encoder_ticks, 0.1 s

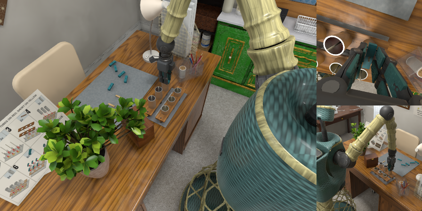R joints 147 20 -15 129 -32 -15 19, 530 -413 134, 1 0 -100, -20 -98 0, 22. Torso joints 646. Base. Camera 296 335 942, 21 -56 -80, -95 -32 -3
3717,2279,1881,3512,1682,1873,2267,22,646,0,0,2048

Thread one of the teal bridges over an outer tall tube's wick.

3717,2279,1881,3512,1682,1873,2267,25,646,0,0,2048
